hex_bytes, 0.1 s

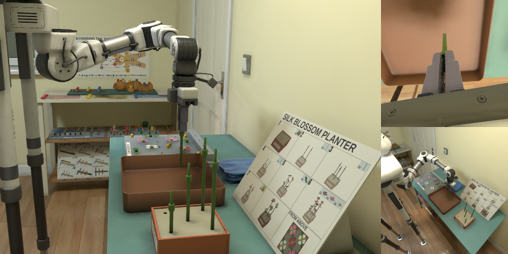R -18 252 1060, -2 100 1, 34 1 -94, 5. Base. Camera 466, 1 23 97, 100 -2 0

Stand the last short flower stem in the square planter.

77C92D81A8007F8833FFF800800800
